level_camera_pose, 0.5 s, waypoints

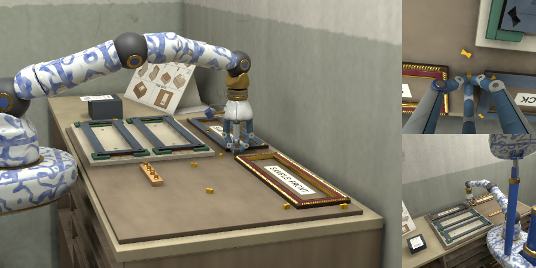R 105 525 1879, 0 100 0, 12 0 99, 3, tips 0 -10 147, 7 5 147, -7 4 146. Base. Camera 554, 0 25 97, 100 0 0
R526631720500600500512500599003t500500500i500500500m500500500 B500500500

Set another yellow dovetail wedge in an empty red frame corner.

R522622724500600500524500597000t500505498i493494496m505497497
